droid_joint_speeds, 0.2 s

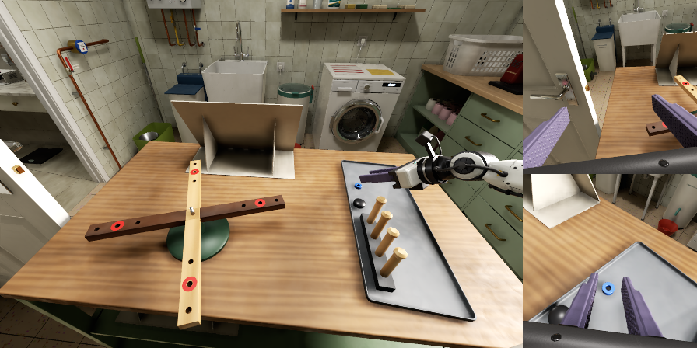R joints 76 90 -95 94 -77 23 -19, 542 -513 71, 74 15 -66, 21 -98 1, 36. L joints -7 61 51 134 -103 77 14, 450 397 331, 89 -16 -42, -17 -98 0, 128. Torso joints 341. Base. Camera 152 -25 501, 74 -23 -63, -30 -95 0

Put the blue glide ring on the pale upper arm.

[-0.16, -0.23, -0.08, -0.25, 0.20, -0.23, -0.20, 0.72, 0.00, 0.00, 0.00, 0.00, 0.00, 0.00, 0.00, 0.00, 0.000, 0.000, 0.000, 0.00]
